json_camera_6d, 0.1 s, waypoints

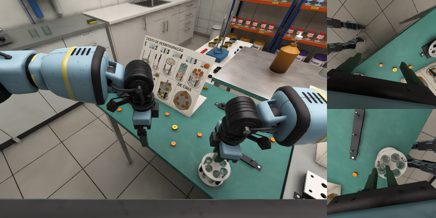R 186 158 486, 0 68 73, -13 73 -67, 23. L -59 68 498, 1 68 73, 1 -73 68, 110. Base. Head 0 47. Camera 560, 0 -68 -73
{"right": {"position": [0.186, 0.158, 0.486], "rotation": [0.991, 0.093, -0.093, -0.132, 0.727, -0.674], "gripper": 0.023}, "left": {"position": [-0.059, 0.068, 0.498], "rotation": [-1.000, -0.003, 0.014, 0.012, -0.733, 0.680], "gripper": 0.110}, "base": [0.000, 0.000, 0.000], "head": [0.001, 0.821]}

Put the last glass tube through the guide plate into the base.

{"right": {"position": [0.185, 0.161, 0.489], "rotation": [0.990, 0.105, -0.094, -0.141, 0.726, -0.673], "gripper": 0.000}, "left": {"position": [-0.059, 0.068, 0.498], "rotation": [-1.000, 0.002, 0.007, 0.003, -0.737, 0.676], "gripper": 0.110}, "base": [0.000, 0.000, 0.000], "head": [0.004, 0.820]}
